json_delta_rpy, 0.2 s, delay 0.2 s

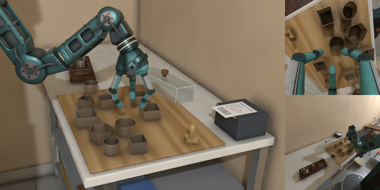R 227 -423 106, 1 0 -100, 13 99 0, 56, tips 0 -36 152, 31 18 152, -32 18 152. Camera -629 -808 541, 85 35 -40, 39 -92 2

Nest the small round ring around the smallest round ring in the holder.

{"arm": {"position": {"x": -43.8, "y": -0.5, "z": -6.9}, "rotation": {"roll": 0.0, "pitch": -0.5, "yaw": -3.2}}}
